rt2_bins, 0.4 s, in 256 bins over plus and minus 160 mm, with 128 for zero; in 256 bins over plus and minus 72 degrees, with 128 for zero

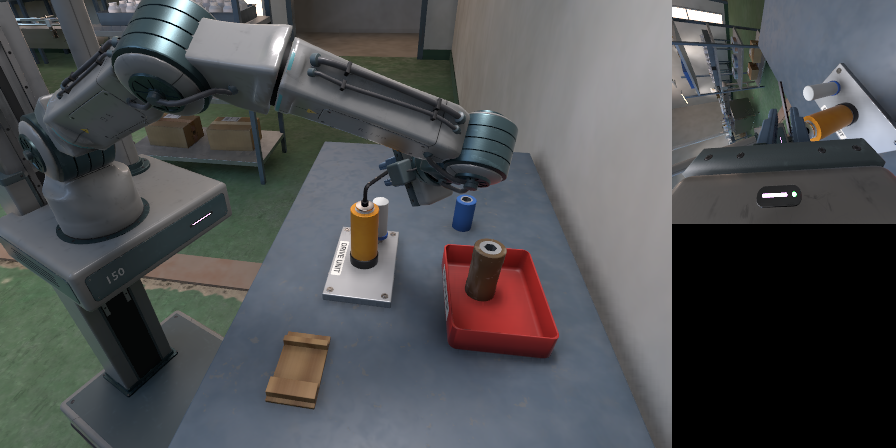R 541 258 195, -71 45 -55, 51 -20 -83, 17. Camera 792 -282 523, -45 67 -59, 84 54 -3

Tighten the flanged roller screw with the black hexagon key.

0 112 134 139 78 98 92 239
